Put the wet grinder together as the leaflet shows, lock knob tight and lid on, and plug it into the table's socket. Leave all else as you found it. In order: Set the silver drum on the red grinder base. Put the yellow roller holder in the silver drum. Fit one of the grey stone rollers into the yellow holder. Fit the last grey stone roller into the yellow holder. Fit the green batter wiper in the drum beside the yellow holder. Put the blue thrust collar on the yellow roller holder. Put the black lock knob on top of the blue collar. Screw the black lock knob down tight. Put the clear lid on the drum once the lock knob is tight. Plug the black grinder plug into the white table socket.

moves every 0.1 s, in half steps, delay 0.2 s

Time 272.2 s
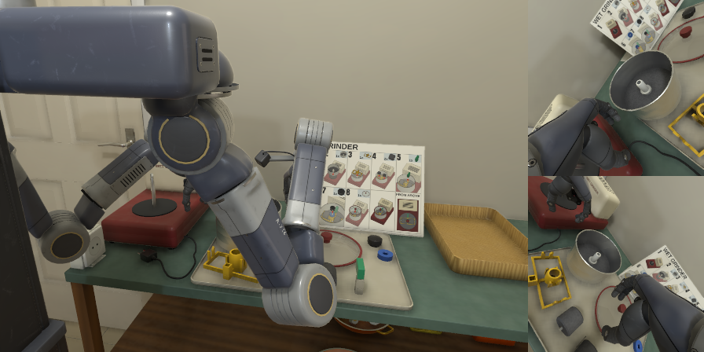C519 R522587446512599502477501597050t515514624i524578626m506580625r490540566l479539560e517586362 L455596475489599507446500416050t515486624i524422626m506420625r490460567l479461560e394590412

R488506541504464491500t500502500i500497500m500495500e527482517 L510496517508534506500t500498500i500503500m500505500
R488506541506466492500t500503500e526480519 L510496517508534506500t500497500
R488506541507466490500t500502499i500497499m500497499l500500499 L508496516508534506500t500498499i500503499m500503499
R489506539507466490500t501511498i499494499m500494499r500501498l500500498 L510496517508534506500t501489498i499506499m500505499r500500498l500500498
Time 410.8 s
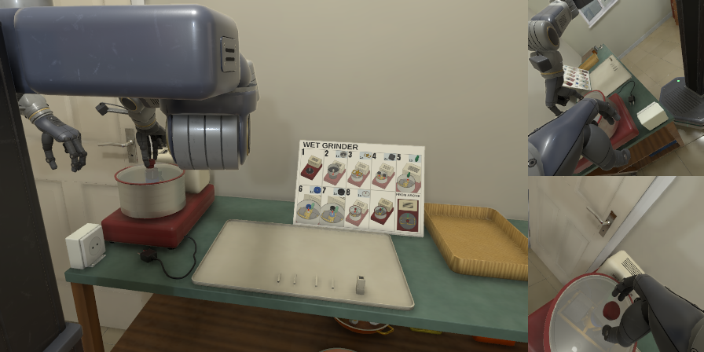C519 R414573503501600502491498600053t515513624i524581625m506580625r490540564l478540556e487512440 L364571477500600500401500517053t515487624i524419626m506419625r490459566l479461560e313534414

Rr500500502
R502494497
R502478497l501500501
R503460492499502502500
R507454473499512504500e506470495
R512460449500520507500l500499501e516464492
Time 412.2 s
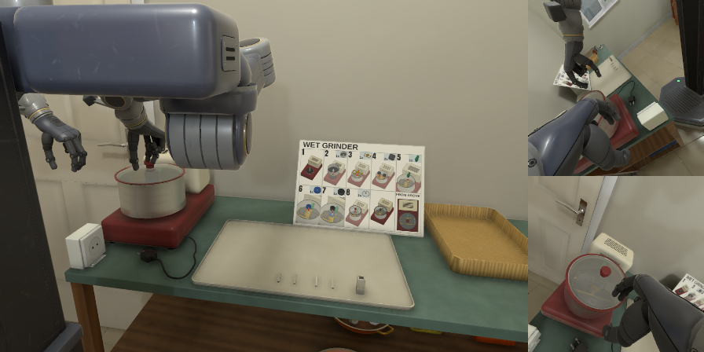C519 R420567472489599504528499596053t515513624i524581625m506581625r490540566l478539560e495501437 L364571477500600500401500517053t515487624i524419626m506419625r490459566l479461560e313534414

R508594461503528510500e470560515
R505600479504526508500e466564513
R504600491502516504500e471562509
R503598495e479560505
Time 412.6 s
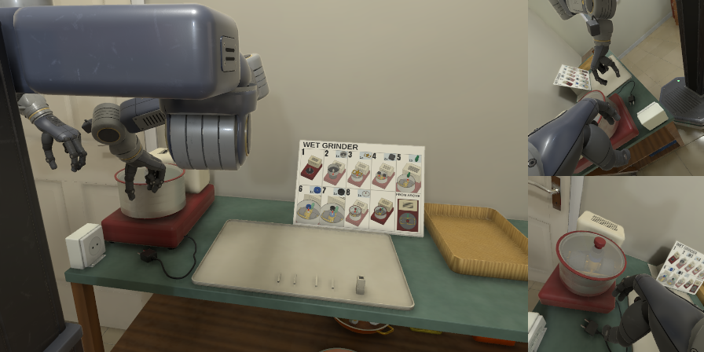C519 R422585460483598510549500587053t515513624i524581625m506581625r490540566l478539560e491511440 L364570477500600500401500517053t515487624i524419626m506419625r490459566l479461560e313534414

R502596497e482558502 Le502504504
R501588498e486554500
R501564498e487540498
R502544497e490530497
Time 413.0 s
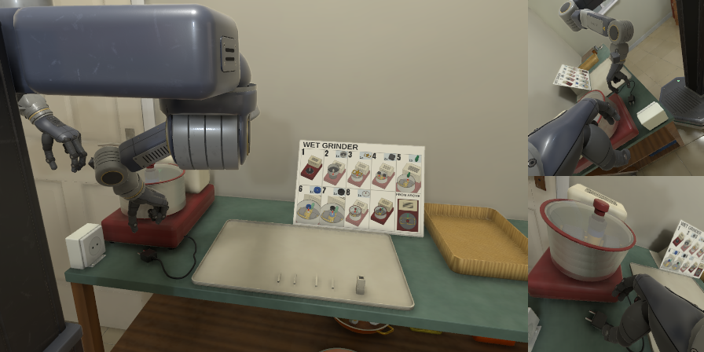C519 R423610459483598511555500584053t515513624i524581625m506580625r490540566l478539560e484527441 L364571477500600500401500517053t515487624i524419626m506419625r490459566l479461560e313534414

R502520497e494516498
Re496504499
R501498498
hold
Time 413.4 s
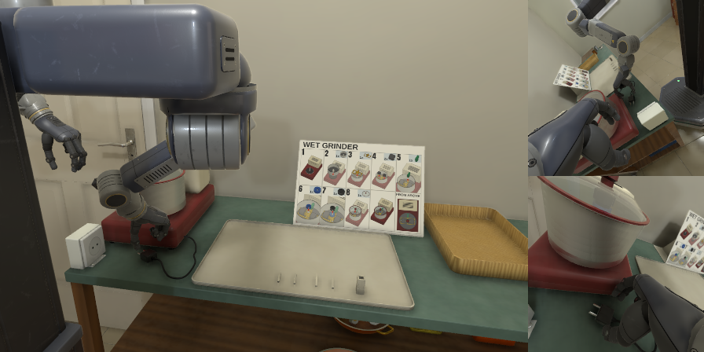C519 R423618459483598511555500584053t515513624i524581625m506580625r490540566l478539560e483531440 L364571477500600500401500517053t515487624i524419626m506419625r490459566l479461560e313534414

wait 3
R503500500
hold
hold
Rm501501501
hold
R501506498t500505500i500495500m501496500
R501518498m500495500
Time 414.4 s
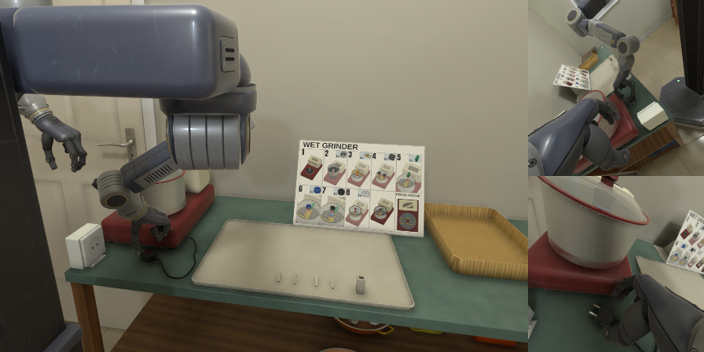C519 R423618459483598512555500584053t515513624i524581625m506580625r490540566l478539560e483531440 L364571477500600500401500517053t515487624i524419626m506419625r490459566l479461560e313534414

R501530498500502500500t500505500i500495500m500495500
R501536498t500504500i500495500m500495500e500542493
R501536498t500504500i500495500m500495500e509546491
R504530498499502502500i500495500m500495500e500534493
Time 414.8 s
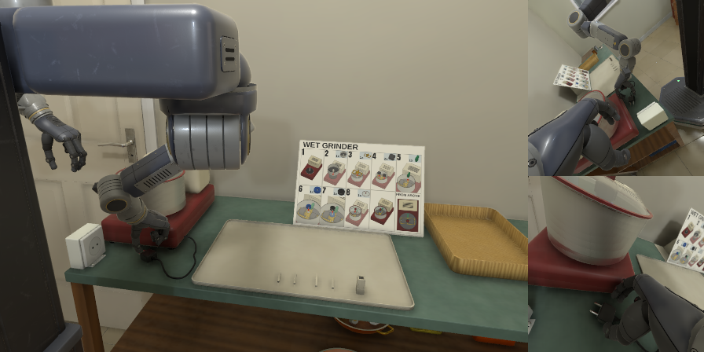C519 R423622459483598512556500583044t515517624i524576625m506575625r490540566l478539560e482534440 L364570476500600500401500517053t515487624i524419626m506419625r490459566l479461560e313534414

R502520497t500503500i500495500m500495500
R500508497500500500500t500504500i500496500m500495500
Rt500499500i500495500m500501500
Rt501507499i500497499m500496499
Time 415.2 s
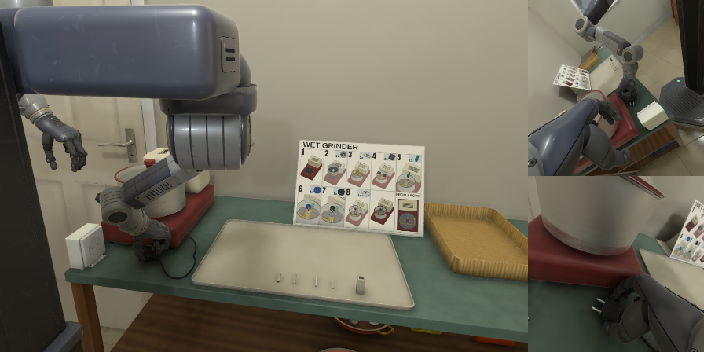C519 R423629459483598512557500582035t515520624i524570625m506570625r490540566l478539560e483541439 L364571477500600500401500517053t515487624i524419626m506419625r490459566l479461560e313534414

Rt502525493i499489497m499488495r500500497l501501498
Rt504541485i498482494m499481492
R502490497500498500500t505544481i497479493m499479491r500500497l501501497
R501472498500494500500t505544481i497478492m499478490r500500497l501500497
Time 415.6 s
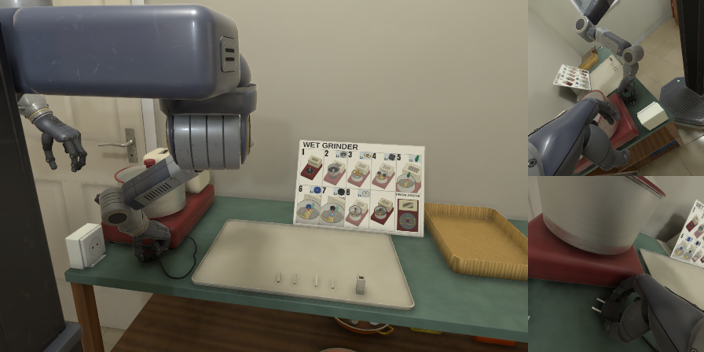C519 R423629459483598511556500583031t515522624i524568625m506568625r490540565l479539559e483541439 L364571477500600500401500517053t515487624i524419626m506419625r490459566l479461560e313534414

R492454497502488501500i497477492m499477490r500500497
R482440494502478501500r500500497l500500498e507458507
R463446490500472500500r500500497l500500498e493458507
R440468487500468500500e473478503
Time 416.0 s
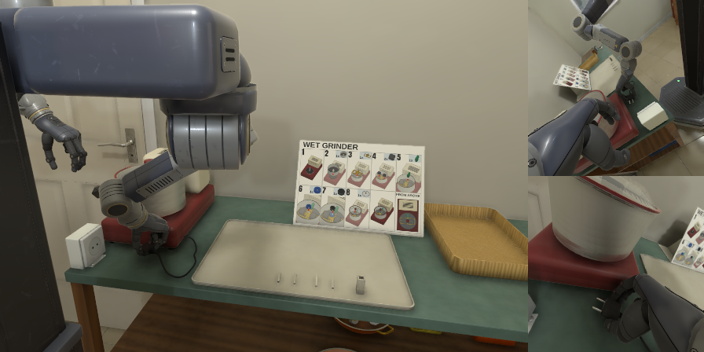C519 R421622459482598510550500586029t515523624i524567625m506568625r490540561l479540555e485538439 L364571477500600500401500517053t515487624i524419626m506419625r490459566l479461560e313534414

R428492483500468500500t505544480r500501497l500501498e463494500
R427508485500470500500e455504497
R439516486500476500500e459512495
R459516488500482500500r499501499l500501498e473510496
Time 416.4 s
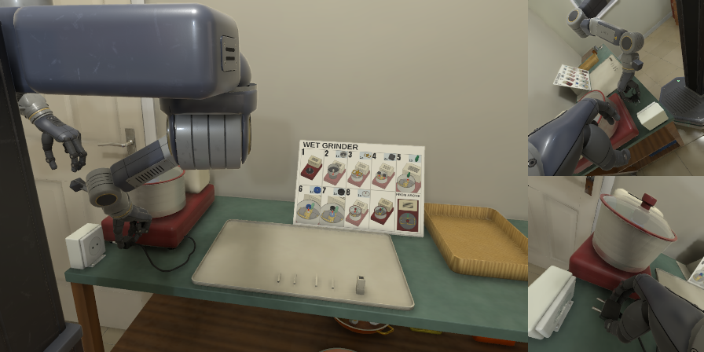C519 R408617456480598506529500596029t515523624i524567625m506568625r490541558l479540553e480532440 L364571477500600500401500517053t515487624i524419626m506419625r490459566l479461560e313534414

R479508492500488503500
R492502497
Rr500501499
hold
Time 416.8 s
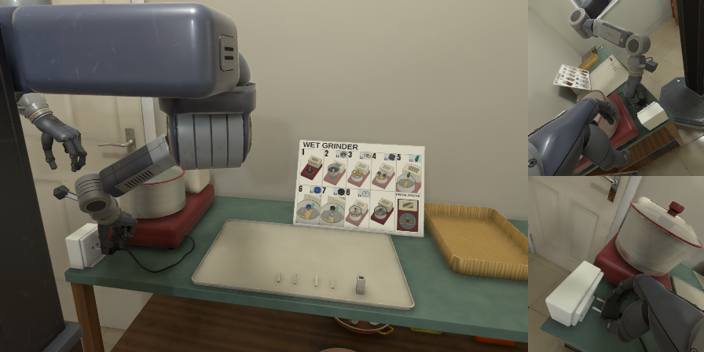C519 R399620454479598503517500599029t515523624i524567625m506568625r490542557l478541551e474534439 L364571477500600500401500517053t515487624i524419626m506419625r490459566l479461560e313534414

hold
R497498498500504500500
R493496500500506500500
R489498502
R487498501
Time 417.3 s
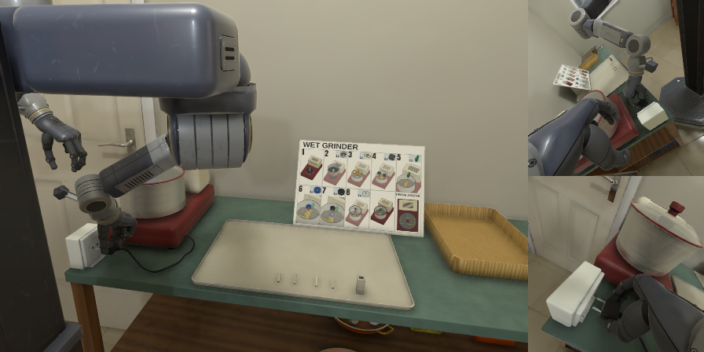C519 R399620454479598503518500598029t515523624i524567625m506568625r490542556l478542551e473534439 L364571477500600500401500517053t515487624i524419626m506419625r490459566l479461560e313534414

R487498501
R489498502
hold
R498498496
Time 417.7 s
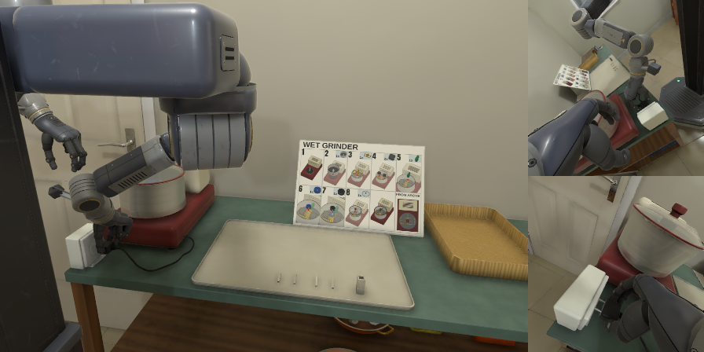C519 R396619455479598504519500598029t515523624i524567625m506568625r490542556l478542551e470535438 L364571477500600500401500517053t515487624i524419626m506419625r490459566l479461560e313534414

hold
R500498497
R498498499
R494498498500502500500
R487498498500504500500
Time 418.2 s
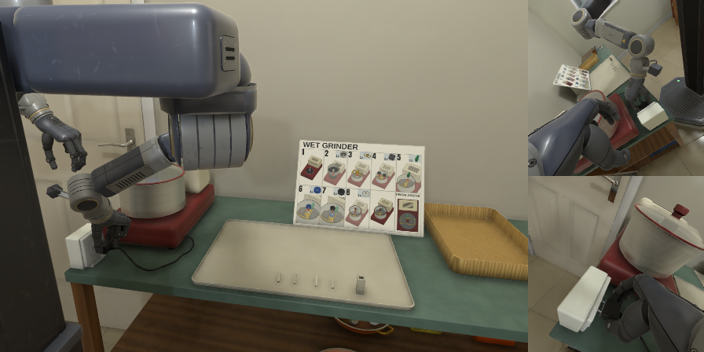C519 R395619455479598504519500598029t515523624i524567625m506568625r490542556l478542551e470535438 L364571477500600500401500517053t515487624i524419626m506419625r490459566l479461560e313534414

R482498497500510500500e470502493
R481498496500514500500
R479498495502514501500
R477498494502514501500
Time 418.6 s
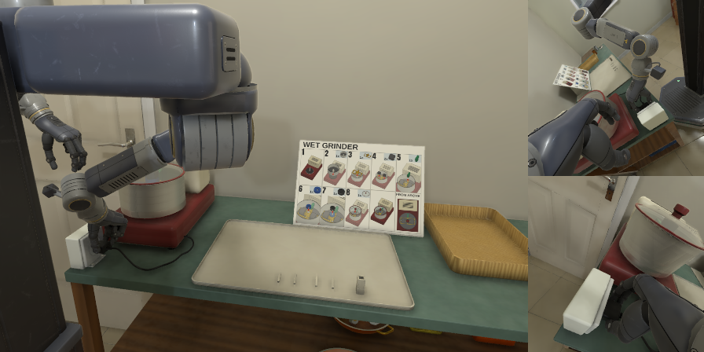C519 R392619455480598505527501596029t513524624i524567625m506568625r490542556l478542551e465536437 L364571477500600500401500517053t515487624i524419626m506419625r490459566l479461560e313534414

R474498491499514502500
R470498491499514502500t513542481m499475489
R465498490500512503500t512542481
R464498489500508503500
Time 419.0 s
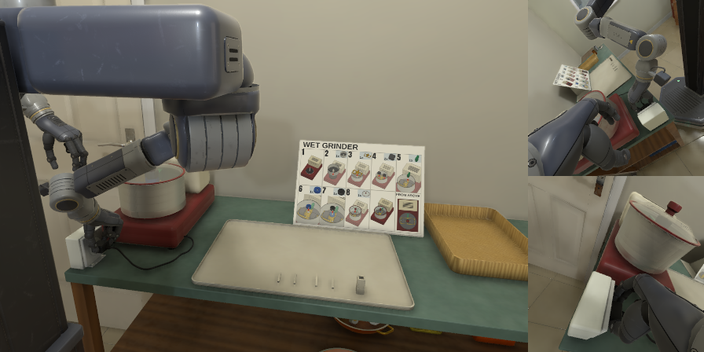C519 R391619455482598508538500592029t506526623i524567625m505571626r490542556l478542551e459538435 L365570477500600500401500517053t515487624i524419626m506419625r490459566l479461560e313534414

R467500488499502504500
hold
R477500491499492504500t516539483
R484500491499484504500
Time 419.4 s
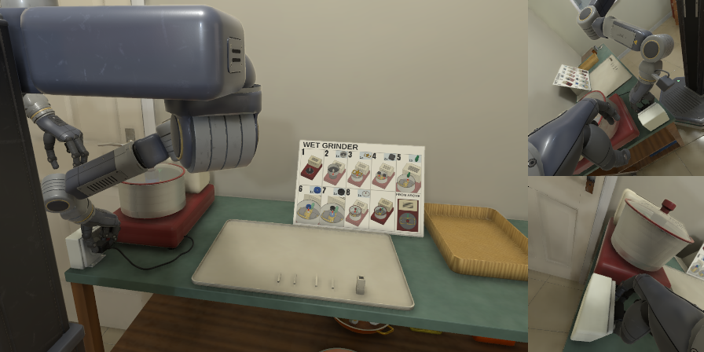C519 R390619455483598509543499590028t502527622i523567625m503573626r490542556l478542551e457539434 L365570477500600500401500517053t515487624i524419626m506419625r490459566l479461560e313534414

R493500493499478504500e522488511
R502500494498476503500
R505500496498478503500
R505500496499484502500
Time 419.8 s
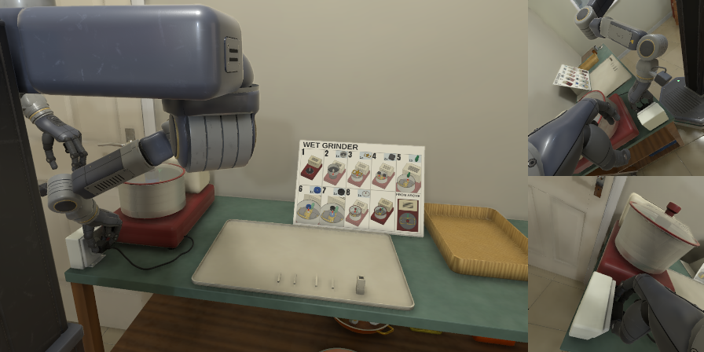C519 R391619455481598507532500595029t508526623i524568625m503571626r490542556l478542551e462537436 L364571477500600500401500517053t515487624i524419626m506419625r490459566l479461560e313534414

R503498495t509542481m502476490
hold
hold
hold
